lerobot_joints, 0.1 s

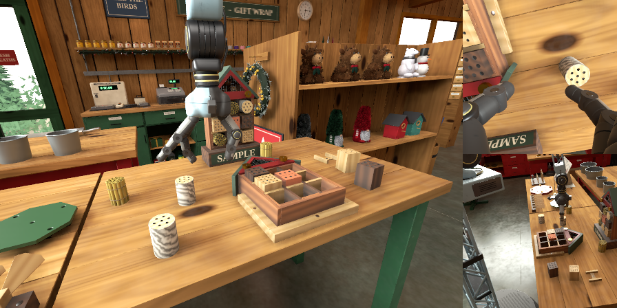R joints -1 64 -5 108 39 8 -83, 637 -25 136, 2 2 -100, 73 68 3, 76, tips 0 -50 175, 30 124 157, 0 49 178, -30 123 159. Torso joints 861. Base. Camera 272 388 325, 55 -77 -33, -82 -57 -5
{"j1.pos": -0.9, "j2.pos": 63.9, "j3.pos": -4.6, "j4.pos": 108.5, "j5.pos": 39.3, "j6.pos": 8.4, "j7.pos": -82.9, "grip.pos": 50, "thumb_x.pos": 0.0, "thumb_y.pos": -50.4, "thumb_z.pos": 175.4, "index_x.pos": 30.3, "index_y.pos": 124.3, "index_z.pos": 157.4, "middle_x.pos": 0.0, "middle_y.pos": 48.8, "middle_z.pos": 177.6, "ring_x.pos": -30.3, "ring_y.pos": 122.9, "ring_z.pos": 158.7, "t1.pos": 861.2, "forward.pos": 0.0, "left.pos": 0.0, "turn_left.pos": 0.0}

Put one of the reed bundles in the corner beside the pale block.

{"j1.pos": -9.4, "j2.pos": 66.3, "j3.pos": -10.6, "j4.pos": 100.4, "j5.pos": 40.6, "j6.pos": 16.0, "j7.pos": -68.9, "grip.pos": 50, "thumb_x.pos": 0.0, "thumb_y.pos": -50.9, "thumb_z.pos": 175.4, "index_x.pos": 30.3, "index_y.pos": 124.4, "index_z.pos": 156.8, "middle_x.pos": 0.0, "middle_y.pos": 49.2, "middle_z.pos": 177.6, "ring_x.pos": -30.3, "ring_y.pos": 124.7, "ring_z.pos": 157.4, "t1.pos": 860.7, "forward.pos": 0.0, "left.pos": 0.0, "turn_left.pos": 0.0}
